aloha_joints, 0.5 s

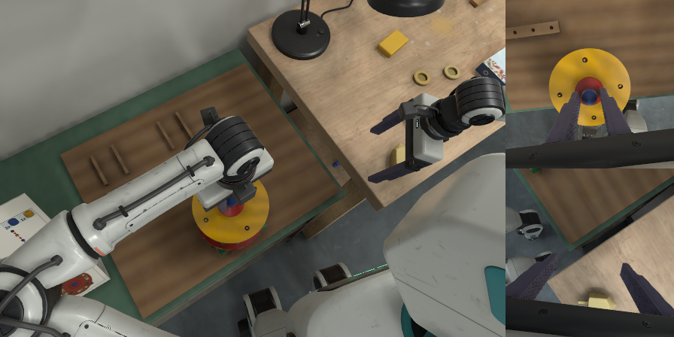R joints 113 61 -103 130 102 -74 5, 368 -173 153, 12 23 -97, 89 -46 0, 110. L joints 119 48 -100 123 113 -90 90, 351 176 196, 0 1 -100, 28 -96 0, 35. Torso joints 339. Base. Camera 177 234 871, 31 -17 -94, -31 -95 7
[2.083, 0.830, -1.748, 2.141, 1.967, -1.567, 1.566, 0.27, 1.981, 1.062, -1.802, 2.270, 1.780, -1.284, 0.088, 0.86, 0.339, 0.000, 0.000, 0.000]

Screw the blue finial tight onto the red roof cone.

[2.158, 0.819, -1.833, 2.138, 1.996, -1.515, 2.419, 0.15, 1.981, 1.063, -1.801, 2.268, 1.782, -1.285, 0.087, 0.86, 0.338, 0.000, 0.000, 0.000]
